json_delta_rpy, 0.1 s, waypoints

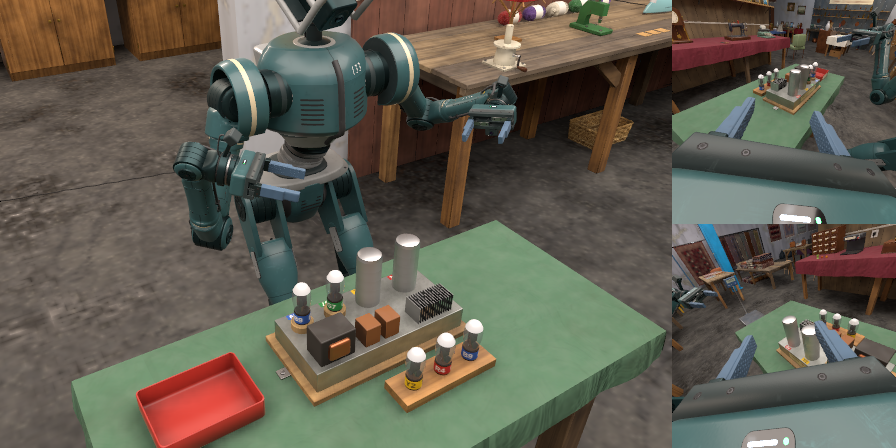R 357 -230 298, 58 79 -19, 81 -59 1, 82. L 317 311 258, 55 -82 -17, -84 -53 -15, 78. Base. Camera 1270 -708 879, -71 44 -55, 52 85 1

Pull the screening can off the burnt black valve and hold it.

{"right": {"position": {"x": 3.1, "y": -11.9, "z": -4.8}, "rotation": {"roll": -2.2, "pitch": 2.9, "yaw": -3.7}, "grip": 0.50}, "left": {"position": {"x": 7.7, "y": -26.7, "z": -1.2}, "rotation": {"roll": 1.2, "pitch": 2.4, "yaw": 3.0}, "grip": 0.68}, "base": {"forward": 0.1, "left": 0.3, "turn_left": 0.0}}
